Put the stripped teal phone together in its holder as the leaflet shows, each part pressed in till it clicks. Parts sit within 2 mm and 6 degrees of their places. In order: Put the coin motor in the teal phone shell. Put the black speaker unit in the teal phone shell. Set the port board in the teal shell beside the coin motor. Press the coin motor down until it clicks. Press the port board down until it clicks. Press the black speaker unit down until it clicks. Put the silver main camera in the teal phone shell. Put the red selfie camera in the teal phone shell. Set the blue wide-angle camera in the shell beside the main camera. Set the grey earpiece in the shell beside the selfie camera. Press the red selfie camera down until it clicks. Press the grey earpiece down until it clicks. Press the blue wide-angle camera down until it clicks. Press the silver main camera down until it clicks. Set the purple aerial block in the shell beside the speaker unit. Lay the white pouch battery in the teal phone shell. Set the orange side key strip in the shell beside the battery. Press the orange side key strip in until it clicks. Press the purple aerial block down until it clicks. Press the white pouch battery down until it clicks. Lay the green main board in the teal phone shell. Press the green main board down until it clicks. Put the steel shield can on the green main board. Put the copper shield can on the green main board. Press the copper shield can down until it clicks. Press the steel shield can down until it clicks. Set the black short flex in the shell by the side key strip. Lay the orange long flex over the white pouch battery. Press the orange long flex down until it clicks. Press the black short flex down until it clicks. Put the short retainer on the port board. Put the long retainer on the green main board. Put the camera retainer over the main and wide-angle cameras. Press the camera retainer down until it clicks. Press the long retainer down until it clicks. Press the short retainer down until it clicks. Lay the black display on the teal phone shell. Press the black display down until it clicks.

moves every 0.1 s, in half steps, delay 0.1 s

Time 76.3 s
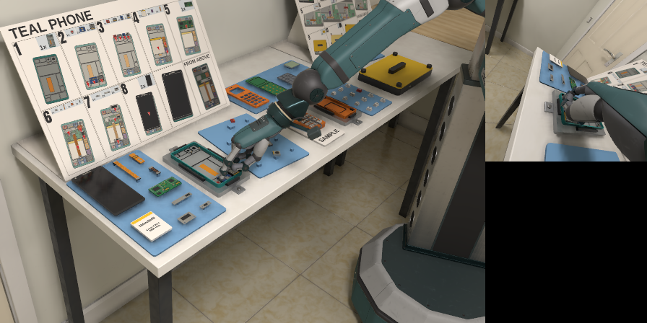C536 R508673478488599496405487471000t533578594i529601624m505540564e609573513

Ri500508497
Ri500506498
R502500501
R511500512500502500500
R518500522
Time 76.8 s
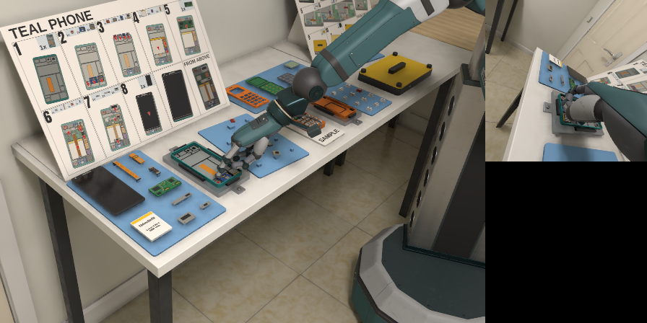C536 R508672479489599497405488471000t533578594i529610622m505540564e609573513

R519504524500502500500
R516510518500502500500
R507514511
R501514506
R503518503
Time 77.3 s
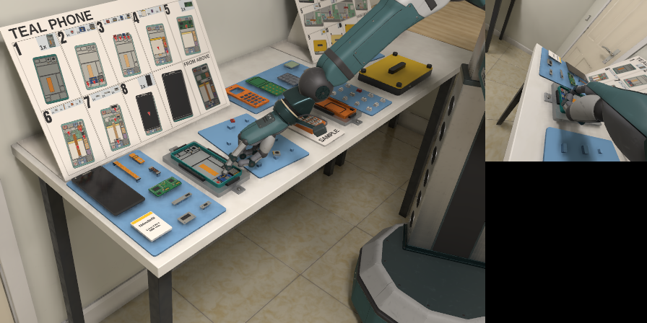C536 R512674483488599497405488473000t533578594i529610622m505540564e610570515

R504522501
R506524502
R506528502
R506530502
R506532502
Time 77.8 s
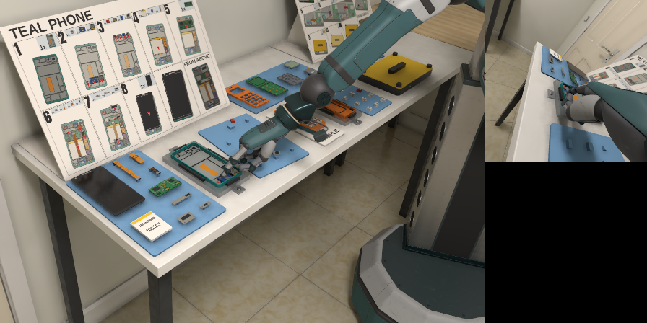C536 R512677483486599496405485473000t533578594i529616619m505540564e609571515

R506532502i501492503
R504534501
R503532503
R502528501i502490504
R499514502i502488505
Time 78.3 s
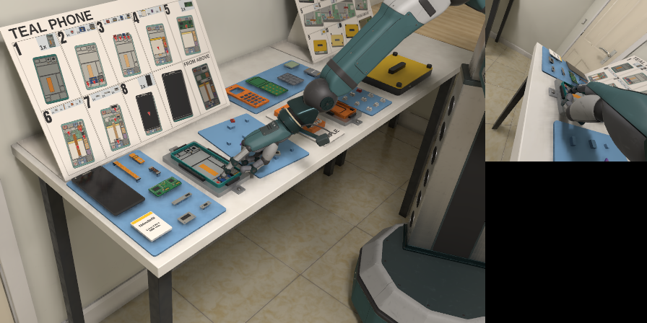C536 R513679483483598494405482474000t533578594i528619617m505540564e609572515

R494500501i502486505
R493488499i502486506
R496480499i501487505
R498474499i501488504
R500474500i500490503
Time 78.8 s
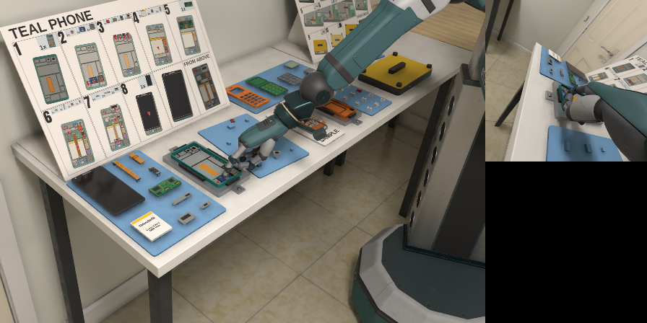C536 R512675483487599496405486473000t533578594i529607622m505540564e610571515

R500482500i500497501
R500492500i499506499
Ri499509498
Ri499507498
R502500501
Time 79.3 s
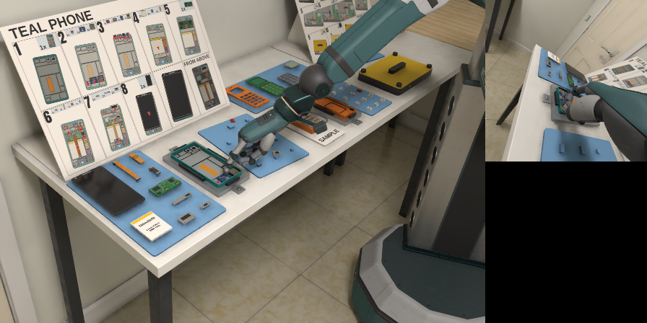C536 R512672483488599497405488473000t533578594i529608623m505540564e611569515

R511500512500502500500
R522500523
R525502526500502500500
R520506519500502500500
R512512510
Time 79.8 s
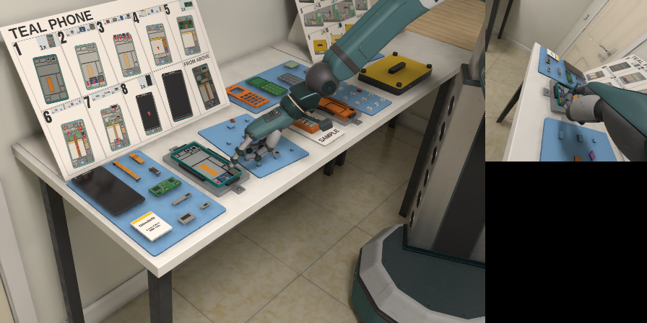C536 R516673487488599497404487474000t533578594i529609622m505540564e612565517

R503514505
R502518501
R502522501
R504524501
R506528502
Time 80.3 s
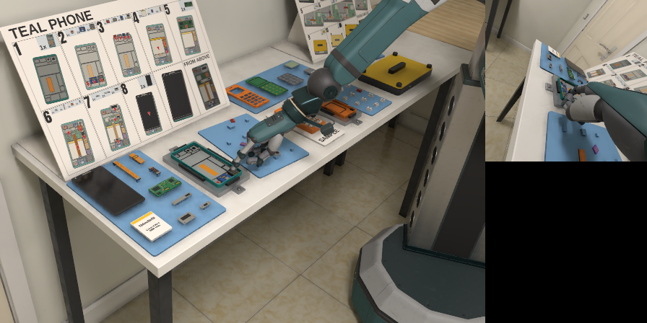C536 R517676488487599497404487474000t533578594i529611621m505540564e611566517

R506532502
R506534502
R505536504i501494502
R503536503i501493503
hold
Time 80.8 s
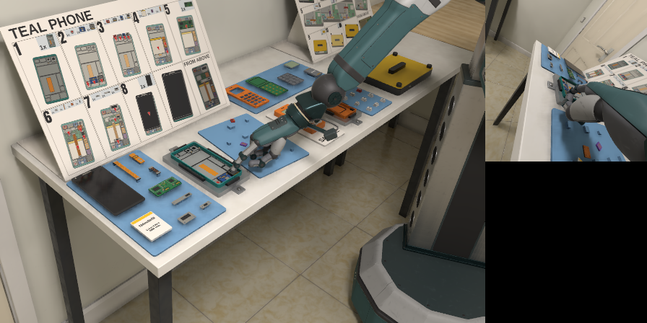C536 R518678488483598495405482475000t533578594i528617618m505540564e611567517

R500530503i502491504
R496516502i502490504
R493502502i502489505
R492492501i502488505
R493482499i501489504
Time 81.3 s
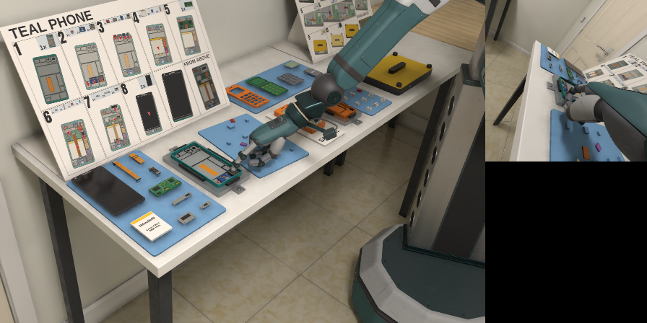C536 R517677488484599495405483475000t533578594i529613620m505540564e611567517

R496476499i501488504
R500474500i500491503
R500480500i499502500
Ri499507498
Ri499508497
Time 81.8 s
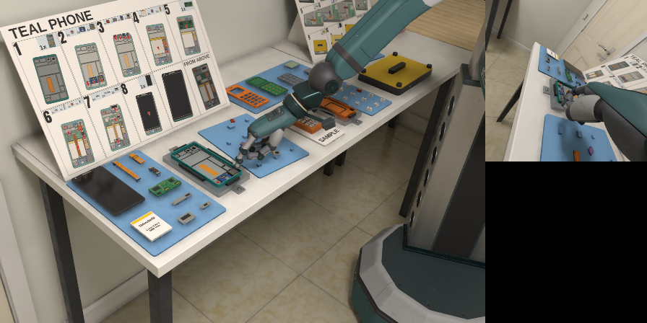C536 R517672488488599497404487474000t533578594i529604624m505540564e612564517

hold
R502498501
R502484501
R500470500
R500474500
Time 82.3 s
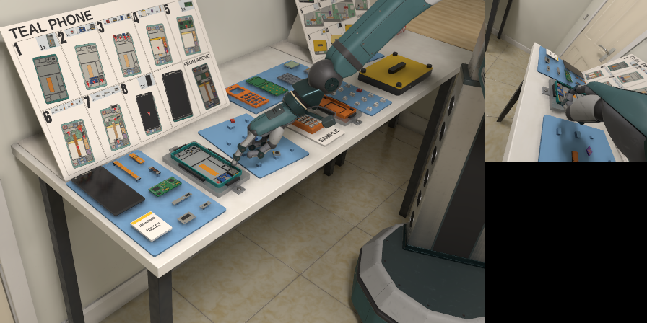C536 R517670488488599497404488474000t533578594i529610621m505540564e613563517

hold
hold
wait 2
Rt500493508i498500501
Rt497472524i493499502m501501503
Rt491443531i491497502m501502507
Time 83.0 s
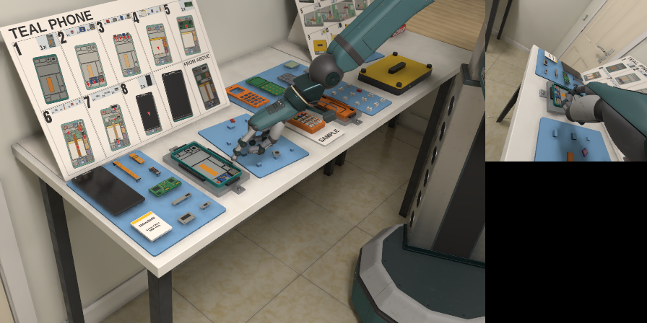C536 R517668488488599497404488474000t533575599i528610622m505540564e614561518

Rt486422521i491495502m501501507
Rt486440508i493496501m500501506
Rt490460497m500502504
Rm500502503
hold
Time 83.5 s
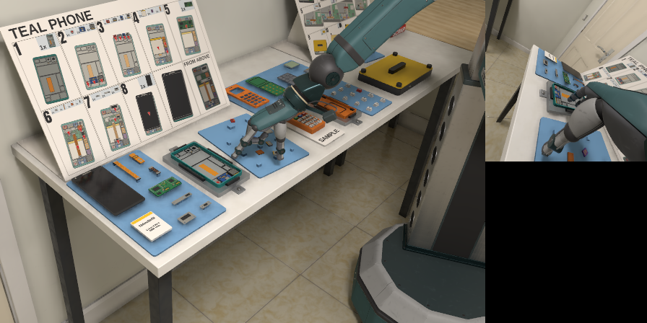C536 R517668488488599497404488474063t517496625i516606624m506542573e614561518

Rt499504500i499494501
R505500509500502497500t499511501i499483498
R514502524499506494500t500514500i500483497
R524504543499510492500t500512497i500486490
R534506559499512489500t500511491i501487485
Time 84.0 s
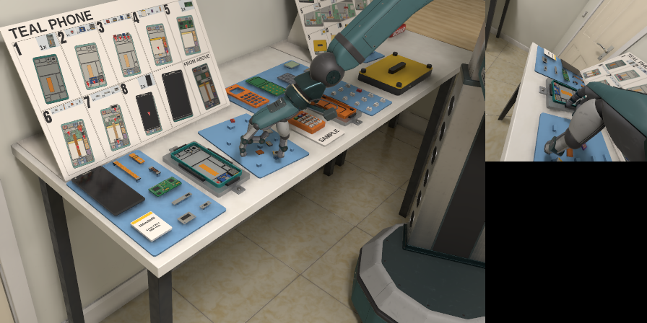C536 R519668491490599497403490477049t515501624i515588622m506544574e614560519

R536508566499514486500t500513483i501489487
R536510563499514486500i501490493
R528516548499512489500t501511490i501491498
R517520532t501510497i501495500
R507516516500504497500t502511499i501495500
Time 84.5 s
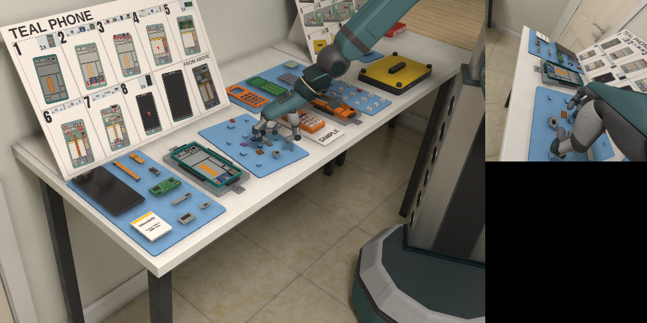C536 R527671505500600496401499488023t516518607i517570608m506544574e616555524

Rt500500499i500498499m500500499
Rt500497500i500498500m500500501
Rt500499500i500499500m500500501
Rt500503500m500500501
R499506494500498500500t500504500i500499500
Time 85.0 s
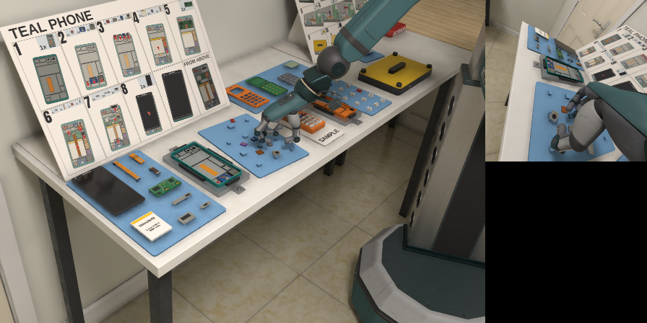C536 R528672506501600496401500489018t517523607i517567608m506543575e615556525

R499514486t500501500i500499500m500500499
R500522482500498500500t500502499i500496499m500500497
R500524487500498500500t500500499i500499500m500500499
R499518494t500503499i500497499m500500499
R500514497t501501501i500502501m500500502
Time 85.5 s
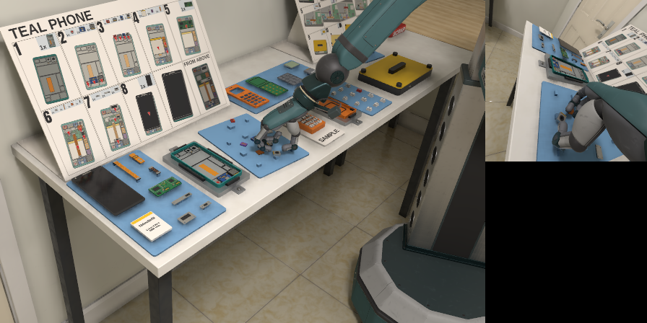C536 R528677503501600496401500487013t517526606i518565607m506543573e614559524

R501510498
Rt500500501m500500501
hold
hold
Rt500505500i500494500
hold
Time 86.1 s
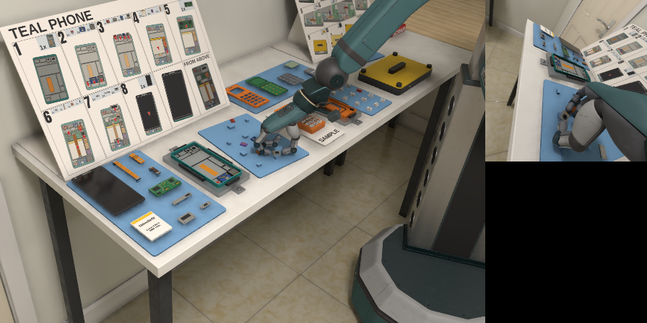C536 R528678503501600496401500487013t517527607i518567608m506543574e613560523

hold
Ri501494500
Rt500498499i500498499
Rt501500498i501497497m500500498
R500498500t500502498m500500497
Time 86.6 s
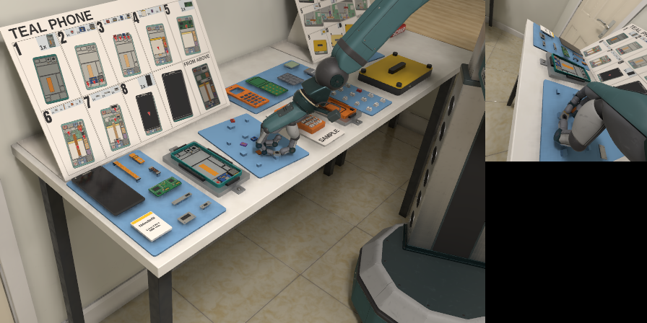C536 R528678503501600496401500487007t517530607i518560608m506543574e613560523

R500494500t501504499i501497499m500500497
R500488500t500503499m500500497
R500482500m500500497
R500472500i500496499m500500497
R500460500i500495498m500500497
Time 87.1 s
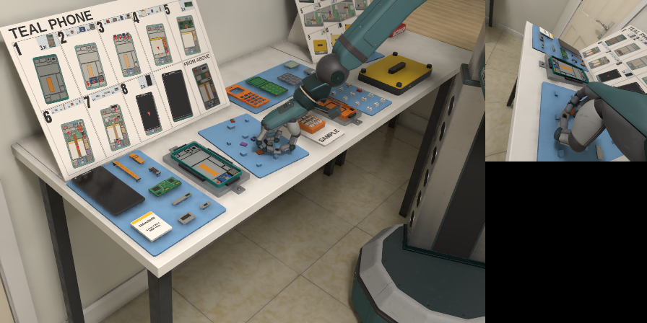C536 R528676503501600496401500487005t518532606i519561608m506543569e614559524

R500448500
R500440500m500500497
R500448500
R500472500
Rm500501499
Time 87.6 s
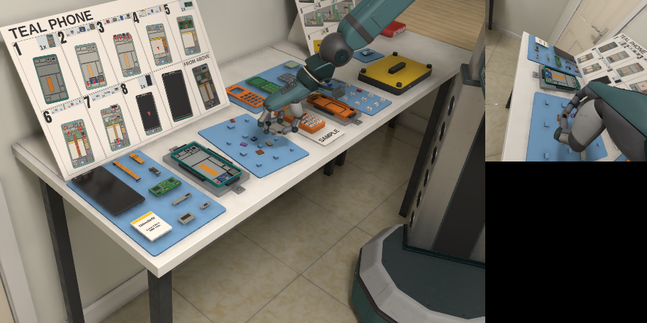C536 R528664503500600496401500487005t518532606i518560608m506543565e619551525

hold
hold
R509490502
R516478503
R526464506
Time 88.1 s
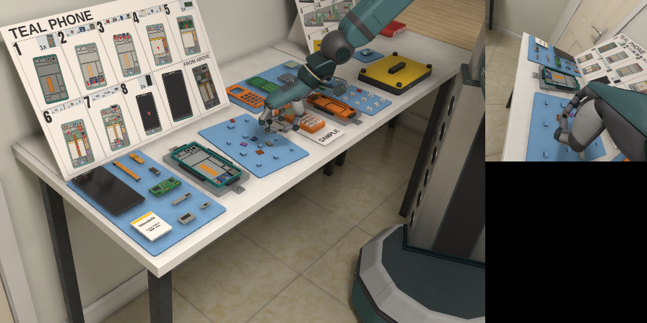C536 R529662504501600496401500487005t518532606i518560608m506544564e620550525

R535456508
R539452509
R536454506
R523472503
R509490502
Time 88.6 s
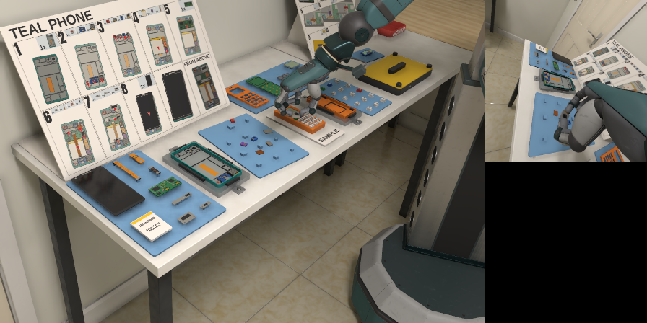C536 R537651505500600496401500487005t518532606i518560608m506544564e629540526

hold
hold
hold
B504500497
B511500492
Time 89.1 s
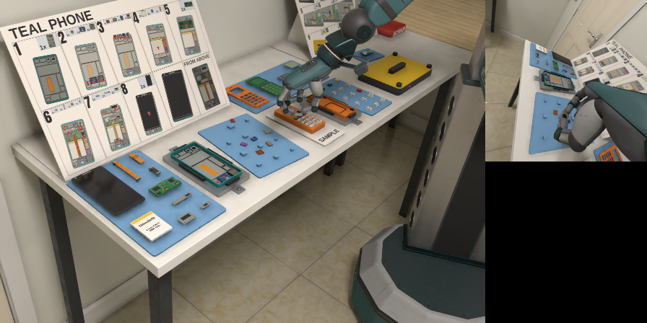C536 R537650505501600496401500487005t518532606i518560608m506544564e630539527

B519500485
B527499478
B534499472
R499500502 B542499467
B548498463
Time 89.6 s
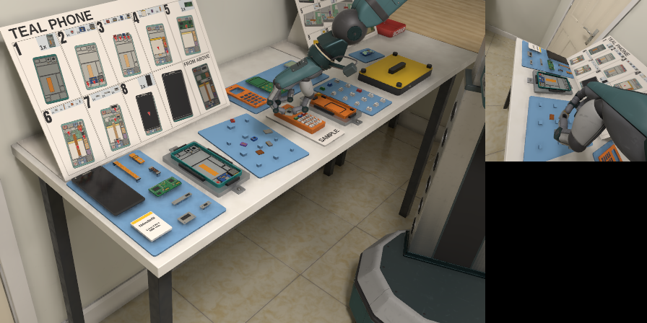C536 R531650504500600496400500494005t518532606i518560608m506544564e625539520

B555498456
B560497453
B565497450
B568497446
B572496444
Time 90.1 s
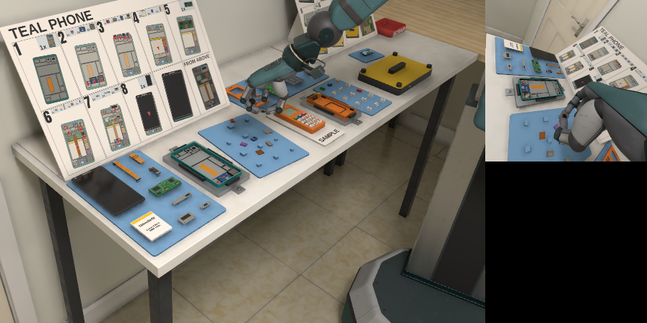C536 R515650503500600496401500511005t518532606i518560608m506544564e612539504

R499500502 B574496441
B576496441
B576496441
B576495439
B575496441
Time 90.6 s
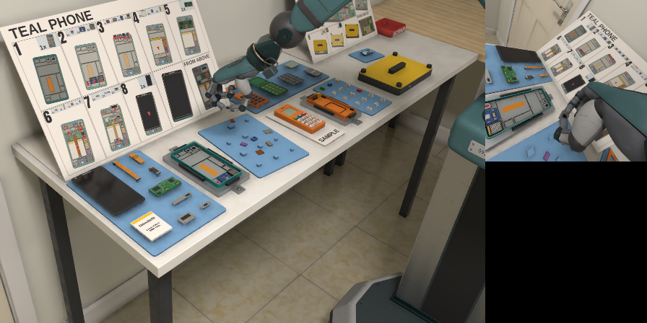C536 R495650506499600496405500532005t518532606i518561608m506544564e590539486

B573496444
B569496446
B566496448
B561497454
B556497458
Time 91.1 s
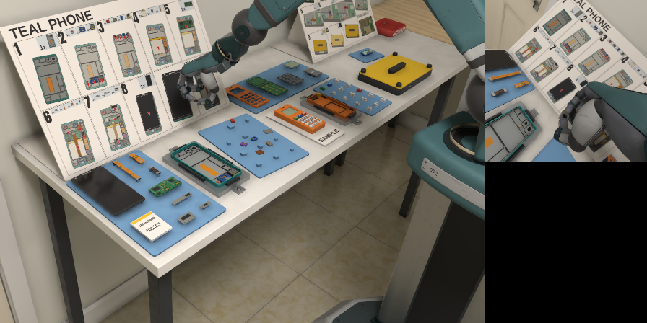C536 R477650512498600496413500550005t518532606i518561608m506544564e566539474

Rt498502499 B549498461
B543498467
R500500500 B537498472
B529499478
B521499485
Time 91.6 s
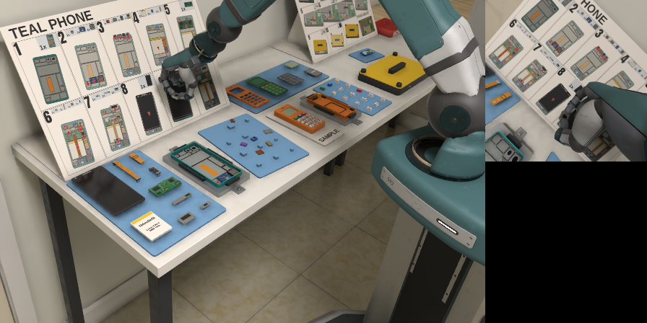C536 R466650517498600497420500561005t517532607i518561609m506544564e548539468

R501498498 B513499491
hold
hold
hold
hold
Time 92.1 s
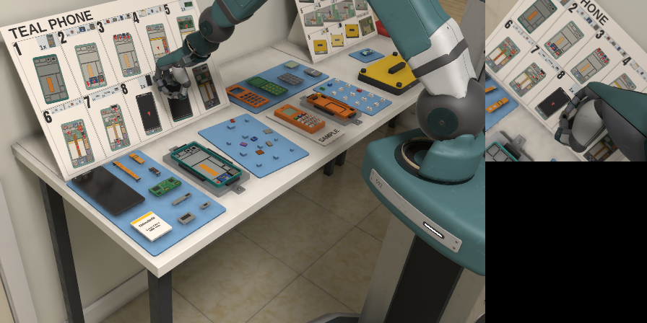C536 R463650517498600497421500562005t517532607i518561609m506544564e543539466

hold
hold
hold
hold
hold
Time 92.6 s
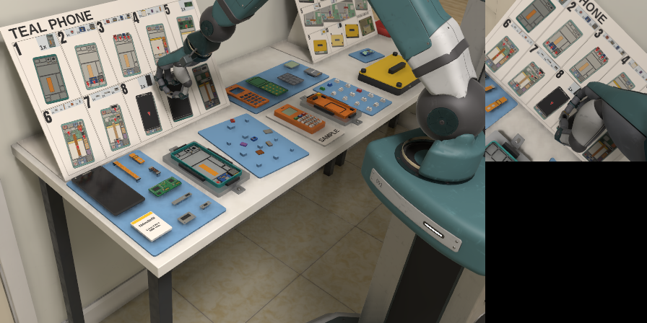C536 R464650518498600497422500562005t517532607i518561609m506544564e543539467

R500502497503488490500 B500500500
R502504494505476481500
R501504493508470478500
R502506491508470478500
R502506491505470478500
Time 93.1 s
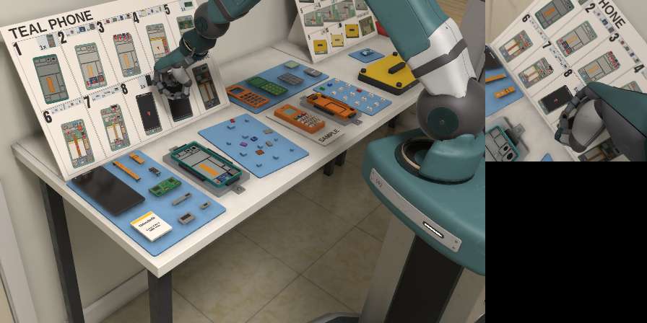C536 R464651517510600501413508549005t517532607i518561609m506544564e542540467

R504506493505470478500
R504504493505468478500
R502504491504468480500
R502506491504468480500
R504508493504468480500
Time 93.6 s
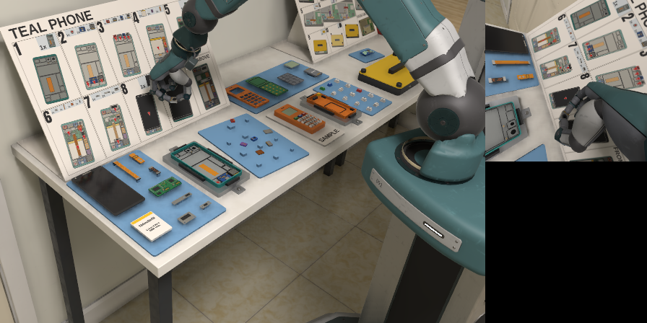C536 R466652515527596511406524524005t517532607i518561609m506544564e540542467

R504506493502468481500
R504506493502466481500t500501499i501494497
R502506491502466481500
R504506493500466482500
R505506491500468482500
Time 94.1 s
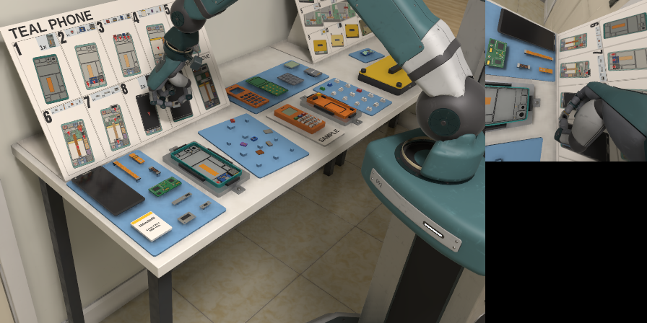C536 R467654514537590523408539497006t517532607i518560609m506544564e536545467

R505506491498466483500
R505506491498466483500
R505506494498466483500
R505506494497466485500
R506506492497466485500
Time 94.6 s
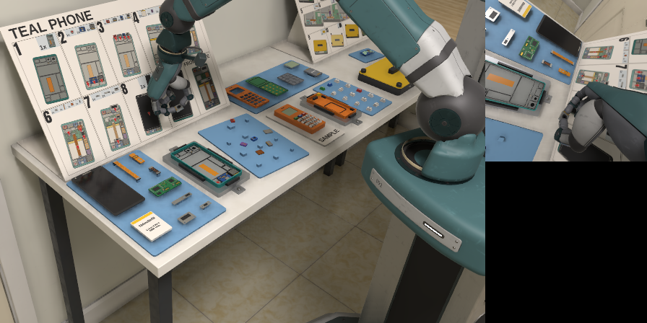C536 R469655512542584534420552470006t517531607i518560608m506544564e533549468

R506506492496466486500
R506506492496466486500
R506504492494464485500
R506504492494464485500
R506506492493466486500
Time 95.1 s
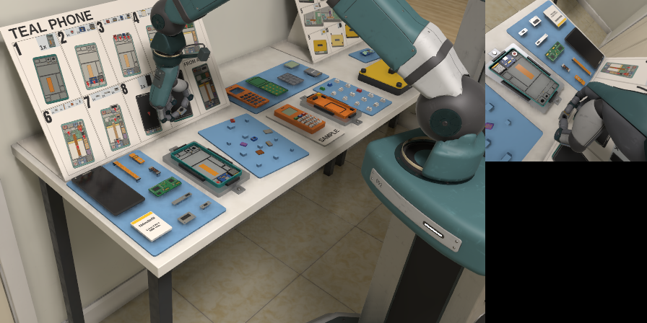C536 R470656511540580544441559445006t517531607i518560608m506544564e530552468

R505506494493466486500
R508506494492466488500
R508506494492464488500
R508504494490464487500
R505504494489466488500
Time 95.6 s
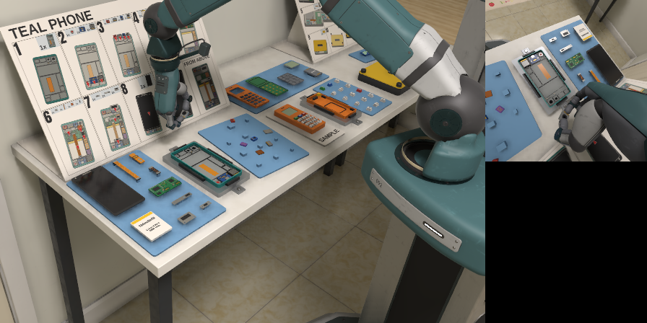C536 R472658509534580550468560427006t517531607i518560608m506544564e528556468

R505506494489466488500
R506506492488466490500
R508504494488466490500
R508504494486466491500
R507504495485466490500
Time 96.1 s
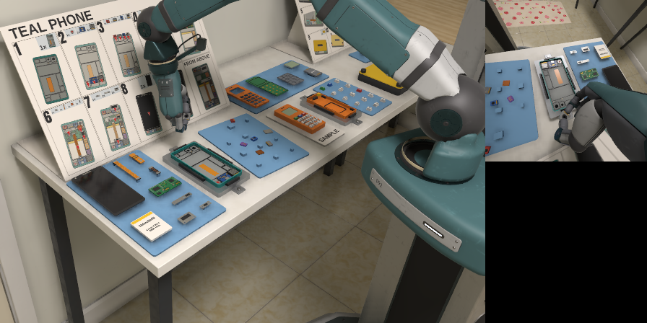C536 R473659508527582551495554416006t517531607i518560608m506544564e525559469

R507504495485468490500
R508506494484468492500
R508506494484468492500
R507504495482468490500
R507504495481468492500
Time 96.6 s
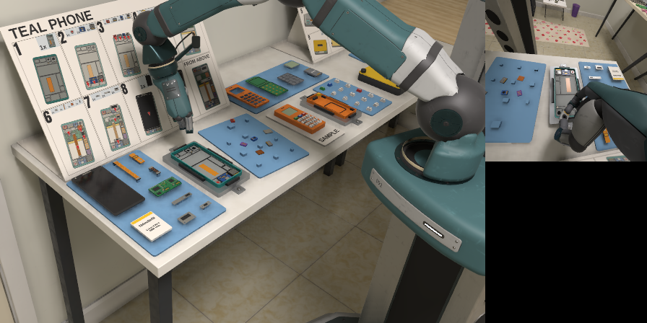C536 R475661506519587545527539412006t517531607i518560608m506544564e523563470

R507504495479468493500
R507504495479468493500
R507504495479470493500
R505506497478470495500
R507506495477470494500
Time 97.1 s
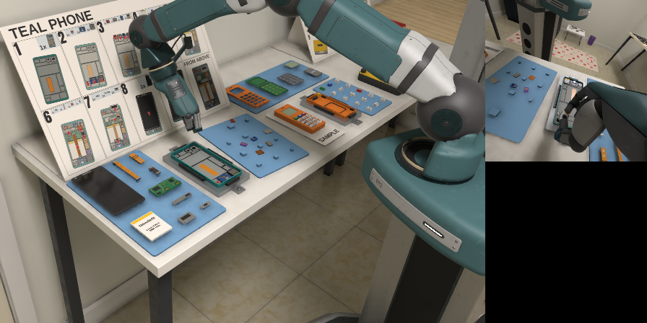C536 R476662505513594533553522418006t517531607i518560608m506544564e522568471

R507508495477470494500
R505512497475472495500
R505520497475474495500
R504532498481480498500
R503542497488488498500
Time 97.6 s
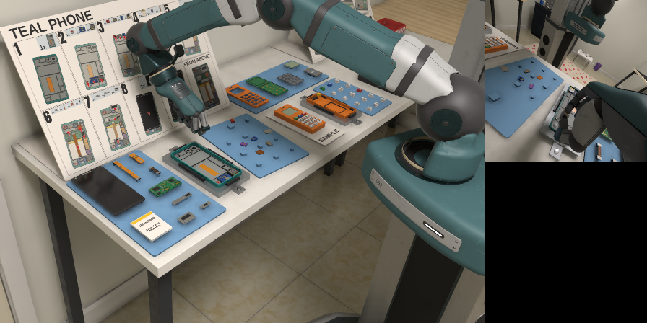C536 R478665504511598515573503431006t517531607i518560608m506544564e519575473

R501540498
R500530500497498500500
R500516500
hold
R500500500502500501500
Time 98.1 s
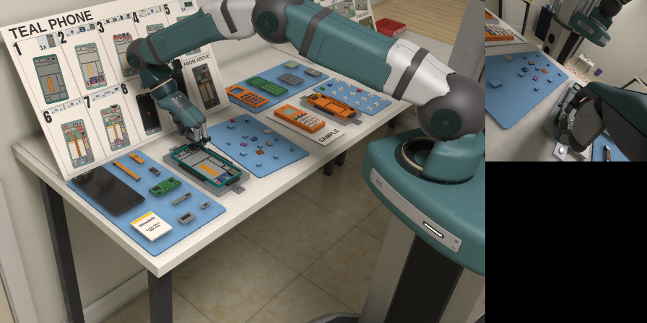C536 R478673503511599511576500434006t517531607i518560608m506544564e518582474

hold
hold
R501504498
R501508498
R501510498
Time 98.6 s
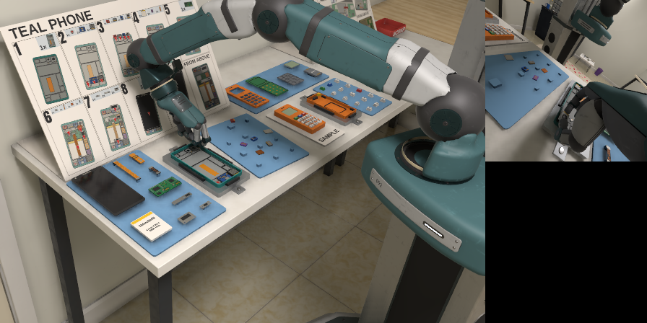C536 R478674503510599512575500434006t517531607i518560608m506544564e518581474

R500508500
R500506500
R500504500
hold
Rt501501499i501496498
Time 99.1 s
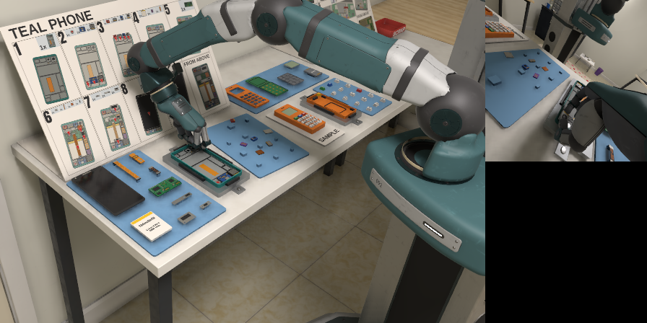C536 R478675503510599512575500434006t517531607i518560608m506544564e518583474

R500500500t500501500i500499500
Rt500499500i500501500
Rt499497500i499503500
Rt499495501i499505499
Rt500498500m500500502
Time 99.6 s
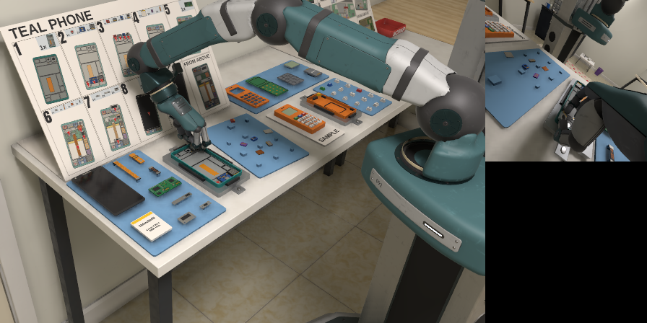C536 R478675503510599512575500434008t517530607i518562609m506544564e518583474

Rm500499506
Ri500501500m500499507
Rm500500506
R500492500m500500504
R500484500m500500503
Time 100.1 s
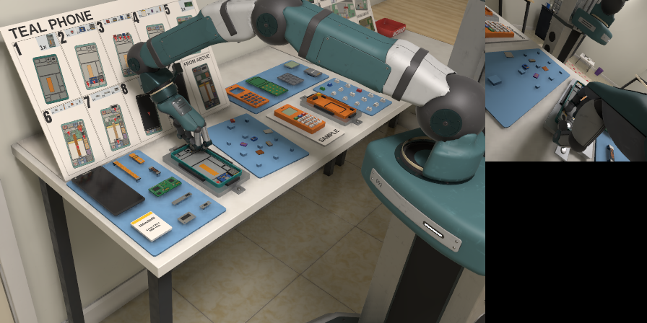C536 R478675503510599512575500434011t517528607i517565608m506543572e518583474

R496472499500498500500
R488464498
R481458498500498500500
R480458496500498500500
R487470497
